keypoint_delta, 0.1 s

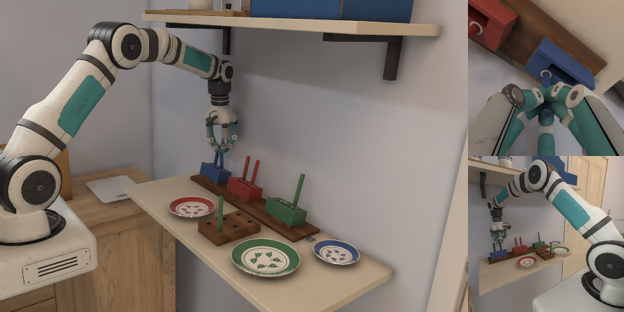R -26 404 1291, 6 100 4, -32 -2 95, 7, tips 0 -11 147, 11 -3 147, 7 10 147, -7 9 148, -11 -3 147. Base. Camera 534, 1 32 95, 100 -4 0

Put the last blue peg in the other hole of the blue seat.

R500505499497500506501501493t500510494i486505492m492489492r510487491l513504493
